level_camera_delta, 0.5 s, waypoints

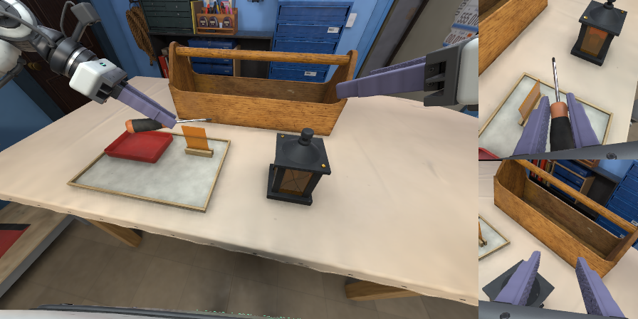R 203 104 274, -22 50 84, 92 -18 34, 56. L -175 222 351, 67 73 11, 35 -18 -92, 26. Base. Camera 416, 0 72 69, 100 0 0

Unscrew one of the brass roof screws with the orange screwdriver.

R414493533508519492500 L607460544482442503474 B500500500
